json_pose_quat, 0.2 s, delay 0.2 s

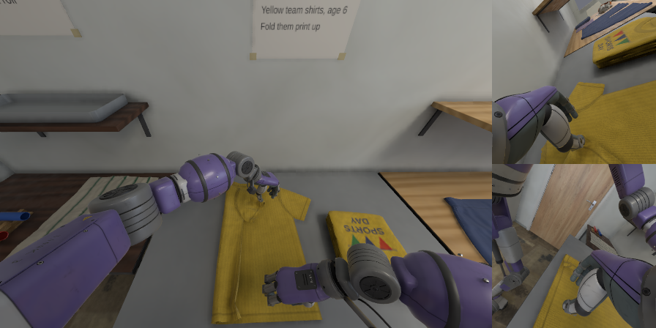R 256 -91 70, 1 14 -99, 5 99 14, 38, tips 15 20 124, 21 73 125, 4 73 126, -13 73 122. L 573 -83 69, 0 0 -100, -42 91 0, 35, tips 15 -22 124, 21 -72 125, 4 -72 125, -12 -72 122. Base. Head 0 40. Camera 164 0 583, 77 0 -64, 0 -100 0
{"right": {"position": [0.256, -0.091, 0.070], "rotation": [0.002, 0.025, 0.997, 0.069], "gripper": 0.038, "thumb": [0.015, 0.020, 0.124], "index": [0.021, 0.073, 0.125], "middle": [0.004, 0.073, 0.126], "ring": [-0.013, 0.073, 0.122]}, "left": {"position": [0.573, -0.083, 0.069], "rotation": [0.000, -0.214, 0.977, 0.001], "gripper": 0.035, "thumb": [0.015, -0.022, 0.124], "index": [0.021, -0.072, 0.125], "middle": [0.004, -0.072, 0.125], "ring": [-0.012, -0.072, 0.122]}, "base": [0.000, 0.000, 0.000], "head": [-0.002, 0.700]}

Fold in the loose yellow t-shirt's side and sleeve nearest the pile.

{"right": {"position": [0.274, -0.142, 0.088], "rotation": [0.000, 0.050, 0.998, 0.044], "thumb": [0.015, 0.021, 0.124], "index": [0.020, 0.073, 0.125], "ring": [-0.012, 0.074, 0.121]}, "left": {"position": [0.556, -0.083, 0.088], "rotation": [0.000, -0.210, 0.978, 0.000], "thumb": [0.015, -0.021, 0.124], "index": [0.021, -0.071, 0.125], "middle": [0.004, -0.073, 0.125], "ring": [-0.012, -0.072, 0.121]}}
